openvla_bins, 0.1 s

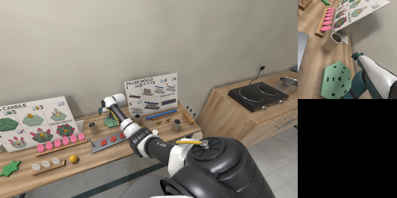R -283 127 839, 4 63 78, -98 -12 14, 96, tips 15 -36 106, 21 130 107, 4 130 108, -13 131 105, -31 125 83. Base. Head -42 42. Camera 728, 0 -74 -68

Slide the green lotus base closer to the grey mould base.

128 130 130 128 128 128 255 128 128 128 128 128 128 128 128 128 128 128 128 128 128 128 128 128 128 128 128
